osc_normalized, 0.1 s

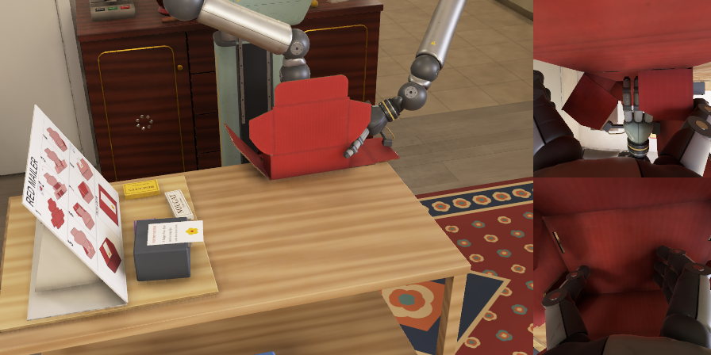R 480 -16 20, 1 1 -100, 0 100 1, 95, tips 0 -58 145, 23 56 147, 0 55 147, -23 56 146. L 454 103 35, -10 -86 -51, 98 -17 9, 126, tips 0 103 124, 23 -102 129, 0 -102 129, -23 -103 128. Base. Camera 2059 -471 934, -84 20 -51, 24 97 -2

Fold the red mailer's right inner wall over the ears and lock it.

[0.000, 0.000, 0.000, 0.000, 0.000, 0.000, -0.47, 0.000, 0.000, 0.000, 0.000, 0.000, 0.000, 0.000, 0.000, 0.000, 0.000, 0.000, 0.000, 0.022, -0.008, 0.018, -0.019, 0.031, 0.037, -1.00, 0.000, 0.000, 0.000, 0.000, 0.000, 0.000, 0.000, 0.000, 0.000, 0.000, 0.000, 0.000, 0.000, 0.000, 0.000]
